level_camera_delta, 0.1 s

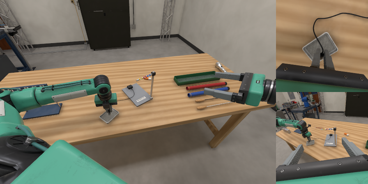R 262 262 337, -74 27 62, 64 0 76, 110. L -170 566 467, -2 100 9, 99 0 16, 11. Camera 620, 0 67 74, 100 0 0

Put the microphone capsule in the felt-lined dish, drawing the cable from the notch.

R500500500500500500500 L500504498498500500496
